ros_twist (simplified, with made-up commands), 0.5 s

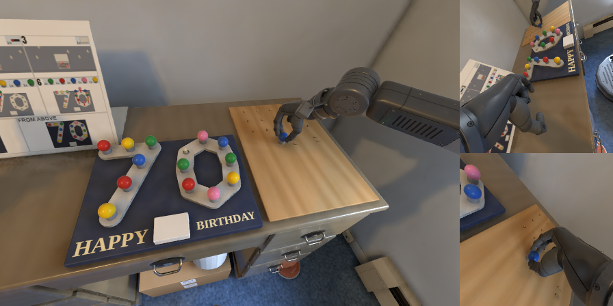R 574 -309 40, 0 0 -100, 97 25 0, 19, tips 15 30 124, 24 63 126, 7 65 125, -9 40 61, -21 39 55. L 440 343 153, 0 0 -100, -47 88 0, 32, tips 16 -15 108, 16 -79 109, 6 -44 74, -10 -40 66, -21 -39 59. Base. Head -15 33. Camera 222 -23 414, 63 -22 -75, -25 -97 7

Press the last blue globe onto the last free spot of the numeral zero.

right_twist: {linear: {x: -0.001, y: 0.105, z: 0.122}, angular: {x: 0.00, y: 0.00, z: 0.00}}
right_gripper: {position: 0.005}
right_thumb: {thumb_x: 0.000, thumb_y: 0.000, thumb_z: 0.000}
right_index: {index_x: 0.000, index_y: 0.000, index_z: 0.000}
right_middle: {middle_x: 0.000, middle_y: 0.000, middle_z: 0.000}
right_ring: {ring_x: 0.000, ring_y: 0.002, ring_z: -0.008}
right_little: {little_x: -0.001, little_y: 0.002, little_z: -0.004}
left_twist: {linear: {x: 0.000, y: 0.000, z: 0.000}, angular: {x: 0.00, y: 0.00, z: 0.00}}
left_gripper: {position: 0.032}
left_thumb: {thumb_x: 0.000, thumb_y: 0.000, thumb_z: 0.000}
left_index: {index_x: 0.000, index_y: 0.000, index_z: 0.000}
left_middle: {middle_x: 0.000, middle_y: 0.000, middle_z: 0.000}
left_ring: {ring_x: 0.000, ring_y: 0.000, ring_z: 0.000}
left_little: {little_x: 0.000, little_y: 0.000, little_z: 0.000}
cmd_vel: {linear: {x: 0.000, y: 0.000}, angular: {z: 0.000}}
head: {pan: 0.00, tilt: 0.00}
